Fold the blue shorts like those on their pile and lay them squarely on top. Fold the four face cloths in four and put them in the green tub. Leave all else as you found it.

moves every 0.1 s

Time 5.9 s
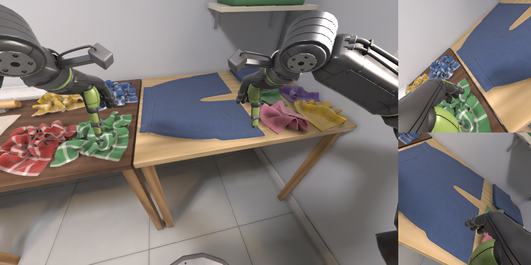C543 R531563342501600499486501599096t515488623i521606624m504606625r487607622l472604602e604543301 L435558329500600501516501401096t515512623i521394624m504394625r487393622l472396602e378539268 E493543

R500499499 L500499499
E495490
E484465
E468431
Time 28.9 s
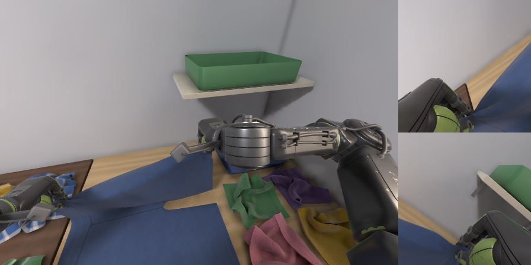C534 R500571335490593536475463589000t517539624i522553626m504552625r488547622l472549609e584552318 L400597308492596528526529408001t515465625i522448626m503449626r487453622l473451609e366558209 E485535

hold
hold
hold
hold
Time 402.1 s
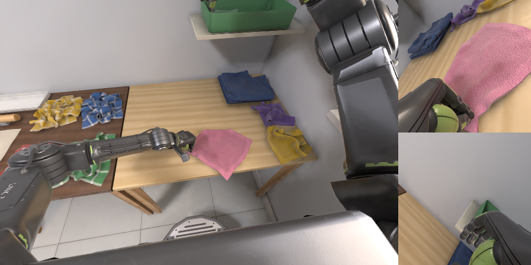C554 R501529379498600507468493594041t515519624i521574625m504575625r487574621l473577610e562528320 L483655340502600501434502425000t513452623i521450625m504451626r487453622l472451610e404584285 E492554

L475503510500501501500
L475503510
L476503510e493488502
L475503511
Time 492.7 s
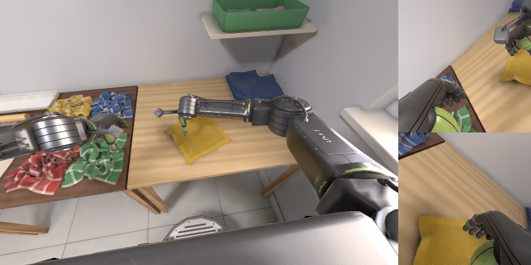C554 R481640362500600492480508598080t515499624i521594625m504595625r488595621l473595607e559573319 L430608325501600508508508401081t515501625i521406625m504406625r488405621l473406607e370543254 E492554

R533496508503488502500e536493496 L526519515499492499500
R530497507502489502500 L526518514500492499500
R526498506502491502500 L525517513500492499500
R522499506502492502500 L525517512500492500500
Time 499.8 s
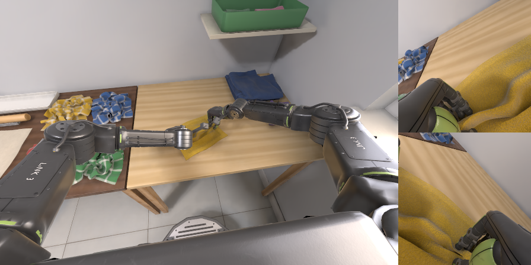C554 R512656376492600498436497577014t514526625i522551626m504559626r487558621l472550610e582575312 L473655350504600506555503417021t515477625i521444626m504439625r488445622l472447609e421576298 E492554

Rt501502499i499497499m500493499r500495500 Lt500490499i500507499m500505500r500505500
Rr500495500 Lt500490499i500508498m500505500r500505500
Rm500494500r500495500 Lt500490499m500505500r500505500
Rt502511498i500496498m500497498r500493500 Lt500492500m500505500
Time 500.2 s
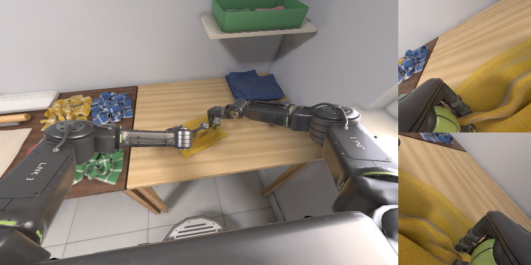C554 R512656376492600498436497577013t514524625i521549625m504555626r487552622l472549610e582575312 L473655350504600506555503417008t515470625i521450625m504445626r488451622l472451609e421576297 E492554

Rt503523494i499490496m501494497 Lt500497499m500506499
Rt504534489i498484493m501491495 Lm500506499
Rt505535487i498485492 Lm500507499
Rt505534487m500490495 Lt500495499i500501500m500503500
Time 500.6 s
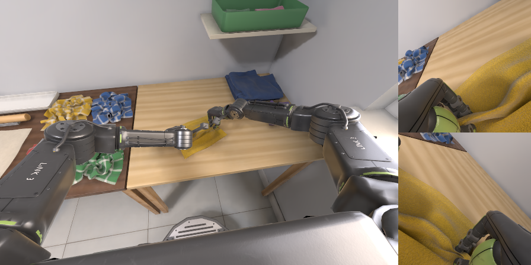C554 R512656376492600498436497577008t513528625i521547625m504555626r487548622l472549610e582575312 L473655350504600507555503417006t515471625i521451625m504449626r488453622l472451609e421576297 E492554

Rt505534487i498484492 Lt501484496i499506498m500502498
Lt503473491i498512495m500504496
Lt504465486i498516492m500507495
Rm501491497
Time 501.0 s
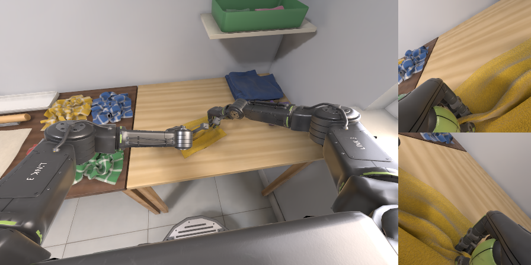C554 R512656376492600498436497577005t513531624i521549625m504552625r487548622l472549610e582575312 L473655350504600507555503417001t514467625i519451625m504451624r488453622l472451609e421576297 E492554

hold
hold
Rt506532487 Li498518492
hold
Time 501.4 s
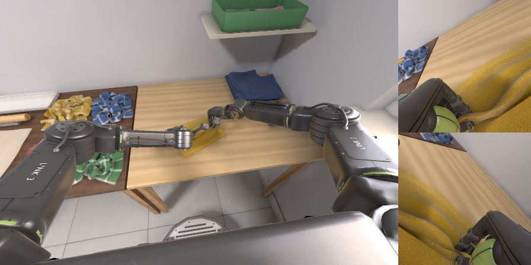C554 R512656376492600498436497577005t513531624i521549625m504552625r487548622l472549610e582575312 L473655350504600506555503417000t515466624i521450625m503451624r488453622l472451609e421576297 E492554

Lt504469486m501506497
Lt504468486m501507497
hold
Li497518491
Lt504467486m502507497
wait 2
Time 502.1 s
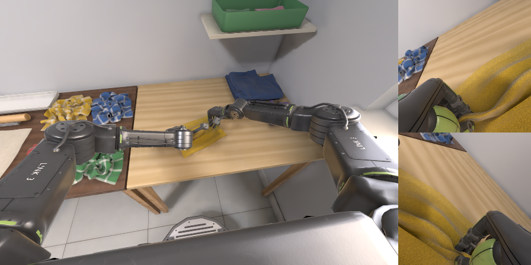C554 R512656376492600498436497577005t513531624i521549625m504552625r487548622l472549610e582575312 L473655350504600506555503417000t515465624i522450626m504452624r488453622l472451609e421576297 E492554

hold
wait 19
R500499498 L498499499
R500495498500501500500 L498495499
R500490498 L499490499
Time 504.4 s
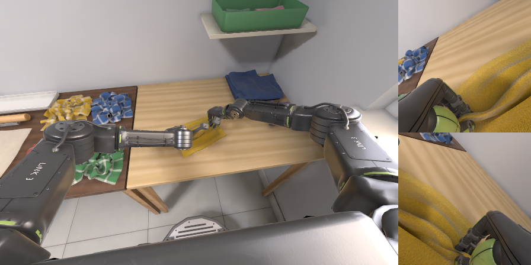C554 R512655375492600498437497577005t513531624i521549625m504552625r487548622l472549610e583574312 L473654349504600506555503417000t515465625i522450626m504451625r488453622l472451609e421575297 E492554

R500484497500500501500 L499485498
R501482497500500501500 L499484496501501499500
R500483496e504490501 L499484496e494490502
R500484496 L499484497e496489502
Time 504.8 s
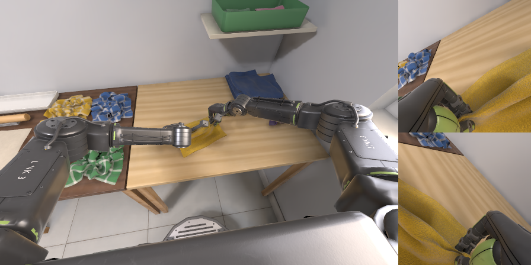C554 R513649375491600498437496578005t513531624i521549625m504552625r487548622l472549610e586571311 L473648349504600507554504416000t515465625i522450626m504451625r488453622l472451609e418572297 E492554

R500485497499501501500 L499485497500500499500e495491501
R500485496499502501500 L498485497500502499500
R500485495499502501500 L498485496500503499500
R500485494499503501500 L498485496500503499500
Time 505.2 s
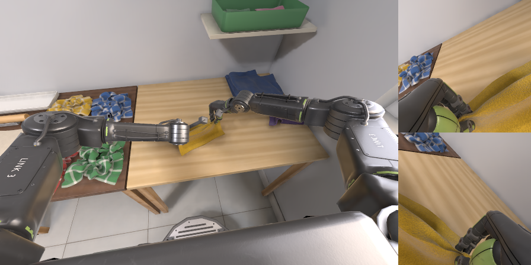C554 R513643373490599497439496579005t513531624i521549625m504552625r487548622l472549610e589568311 L472642347506600507552503415000t515465625i522450626m504451625r488453622l472451609e415568297 E492554

R500486492499503500500 L498486496500502499500
R500485492500503500500 L498486496501502499500
R500485492500502501500 L497486495501503499500
R500486491499502501500 L496486495500503499500
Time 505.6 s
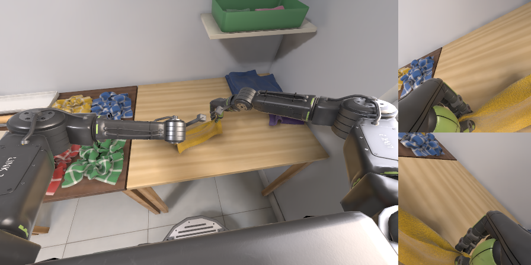C554 R513637371489599497443496582004t512531624i521549625m504552625r487548622l472549610e592566309 L472636346507599508549503413000t516465625i522450626m504451625r488453622l472451609e412565297 E492554

R501487490499503500500 L497487495500503499500
R500486490499503500500 L497487495500503500500e493490499
R501487490499503500500 L497487495500503500500e493490499
R500489491500502501500 L496490496501502499500e493493498
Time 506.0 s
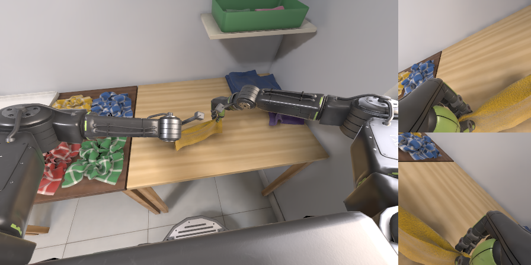C554 R514632367488599496446497584004t512531624i521549625m504552625r487548622l472549610e596564308 L471630344508599508545503411000t516465625i522450626m504451625r488453622l472451609e408562296 E492554

R500493492 L497493497
R500496495 L498495498500501500500
hold
hold
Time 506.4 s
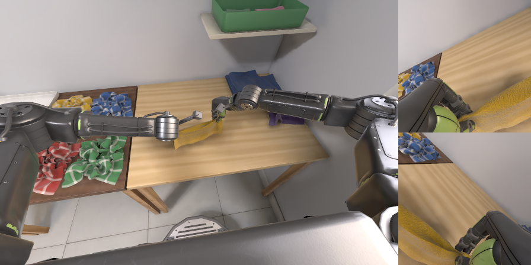C554 R514630365487599497447496585004t512531624i521549625m504552625r487548622l472549610e597563307 L470629344509599508544503410000t516465625i522450626m504451625r488453622l472451609e407560296 E492554

hold
hold
R499499499
R497499499
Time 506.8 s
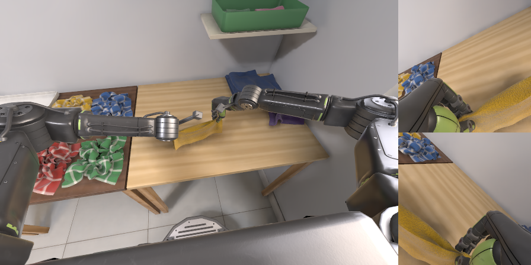C554 R514630365487599496447496585004t512531624i521549625m504552625r487548622l472549610e597563307 L470629344509599508544503410000t516465625i522450626m504451625r488453622l472451609e407560295 E492554

hold
hold
hold
hold
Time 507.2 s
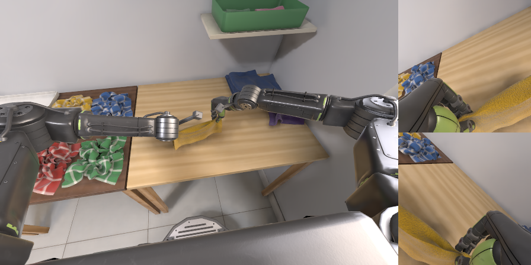C554 R514630365487599496447496585004t512531624i521549625m504552625r487548622l472549610e597564307 L470629344509599508544503410000t516465625i522450626m504451625r488453622l472451609e407560295 E492554

hold
hold
hold
hold
